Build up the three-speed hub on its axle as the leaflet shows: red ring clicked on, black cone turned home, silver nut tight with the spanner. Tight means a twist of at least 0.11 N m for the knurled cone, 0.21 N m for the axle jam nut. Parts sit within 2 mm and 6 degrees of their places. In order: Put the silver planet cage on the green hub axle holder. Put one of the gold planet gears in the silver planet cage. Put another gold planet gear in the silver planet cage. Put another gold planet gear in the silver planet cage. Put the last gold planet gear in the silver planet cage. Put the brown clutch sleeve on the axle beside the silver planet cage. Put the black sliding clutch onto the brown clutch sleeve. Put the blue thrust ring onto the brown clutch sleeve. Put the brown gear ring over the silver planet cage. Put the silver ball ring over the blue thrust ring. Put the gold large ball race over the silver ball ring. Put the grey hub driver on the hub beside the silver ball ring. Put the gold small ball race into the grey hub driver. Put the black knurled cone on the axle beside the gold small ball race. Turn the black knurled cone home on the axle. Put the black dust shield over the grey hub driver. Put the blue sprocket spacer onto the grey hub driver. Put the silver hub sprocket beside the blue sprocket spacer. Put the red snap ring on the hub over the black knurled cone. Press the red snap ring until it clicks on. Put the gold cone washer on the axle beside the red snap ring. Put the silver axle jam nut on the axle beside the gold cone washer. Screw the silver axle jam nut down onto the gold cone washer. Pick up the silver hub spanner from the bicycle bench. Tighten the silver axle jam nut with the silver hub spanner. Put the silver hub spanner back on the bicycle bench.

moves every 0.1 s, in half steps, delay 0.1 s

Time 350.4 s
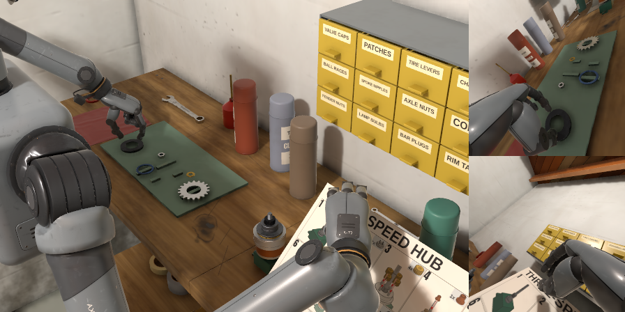C533 R541661450516556581509417556013t517532624i525561624m506561624r486561621e452684386 L420707600499600500400499491021t517479619i526427624m506455563r486457556e335604566

L500498500500470500500
L501498499499472499500
L500498500500472497500
L499500499501470499500
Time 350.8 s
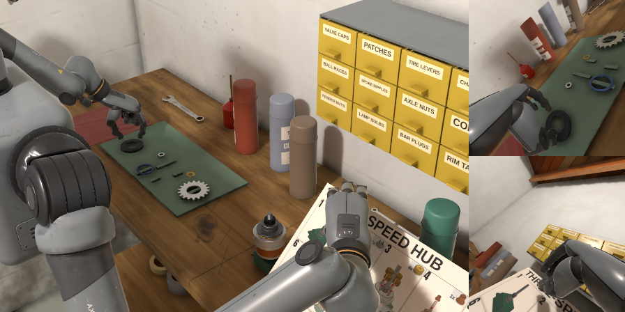C533 R541661450516556581509417556013t517532624i525561624m506561624r486561621e452684386 L420707599499600499405498469021t517479619i526427624m506455563r486457556e334602565

L499500499500472500500
L503498500499484499500
hold
L501500501
